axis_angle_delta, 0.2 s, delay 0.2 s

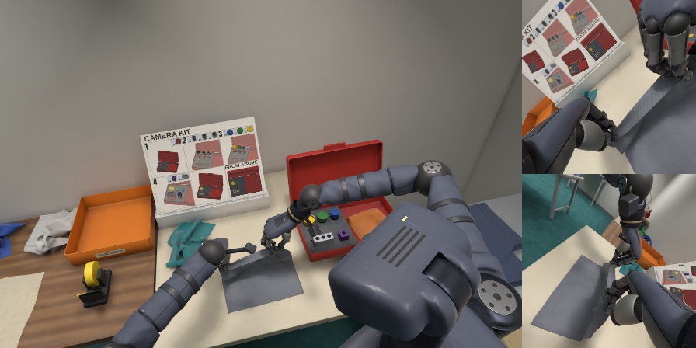R 525 -1 114, 1 3 -100, 26 96 3, 0, tips 17 47 121, 22 60 125, 3 62 125, -13 55 122, -27 57 109. L 569 162 82, 0 0 -100, -96 26 0, 0, tips 15 -37 126, 21 -51 126, 3 -49 127, -13 -47 122, -28 -49 109. Base. Camera -77 249 977, 72 -26 -64, -39 -92 -7

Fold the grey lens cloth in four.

right position: 3.7 -0.8 -0.5; rotation: -0.76 -0.32 -0.56 0.2; thumb: 0.3 2.3 -1.3; index: -0.2 -1.7 -0.7; middle: 0.1 -1.0 -0.4; ring: 0.0 0.1 0.0; little: 0.0 0.0 0.0
left position: 2.4 -0.3 -0.7; rotation: 0.62 -0.78 -0.10 0.1; thumb: 0.5 -3.9 -2.0; index: -0.2 2.2 -1.0; middle: 0.3 1.2 -0.7; ring: 0.0 -0.1 0.0; little: 0.1 0.0 0.0
base: 0.0 0.0 0.0
